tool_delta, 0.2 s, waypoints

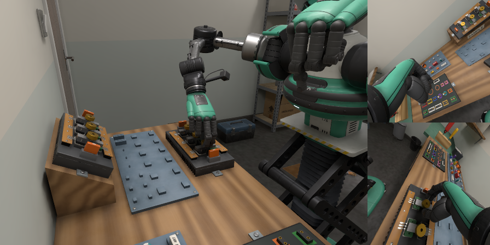R 63 314 637, 0 100 0, 23 0 -97, 30, tips 15 24 124, 24 69 125, 6 70 125, -10 40 65, -21 39 59. L 181 82 356, 0 100 0, 93 0 38, 0, tips 21 -44 81, 17 -48 125, 6 -43 74, -10 -40 66, -22 -38 60. Base. Camera 387, 0 38 93, 100 0 0

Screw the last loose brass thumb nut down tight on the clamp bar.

R500502501499500405491t500505500i500495500m500496500r500500501l500500500 L500500500500501501500t500500500i500500500m500500500r500500500l500500500 B500501500
